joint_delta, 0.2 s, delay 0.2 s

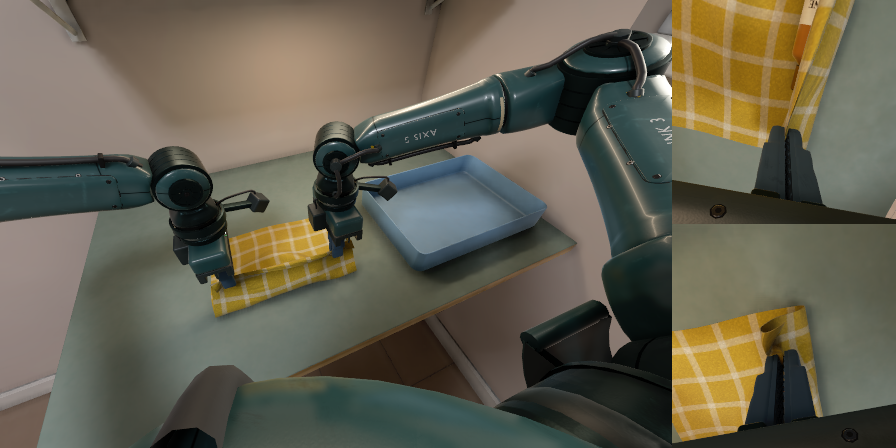R joints 104 39 -114 110 -84 72 -23, 421 -153 58, -1 1 -100, -100 -1 1, 3. L joints 101 21 -110 101 98 -73 -12, 424 46 61, 0 0 -100, -100 -1 0, 2. Torso joints 349. Base. Camera 105 -30 460, 66 -26 -70, -36 -93 0

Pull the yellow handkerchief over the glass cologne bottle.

R450471489434471468474497 L452481484434469523463498
